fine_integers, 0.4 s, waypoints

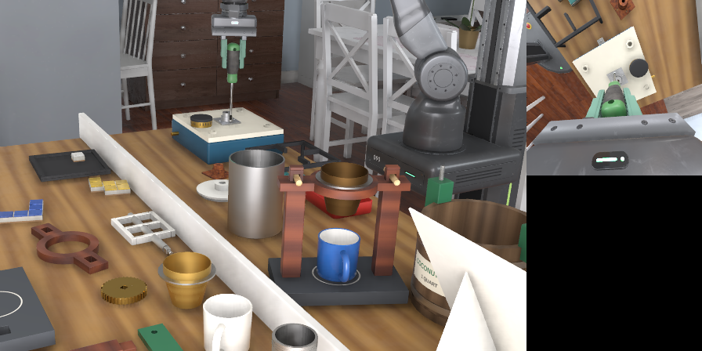R 441 -353 1012, 0 0 -100, 92 -39 0, 33. Base. Camera 1314 1323 1403, -47 -81 -34, -87 49 4
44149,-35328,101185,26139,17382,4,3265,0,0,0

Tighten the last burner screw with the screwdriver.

44339,-35274,101002,31223,3283,-40,42,2,2,0
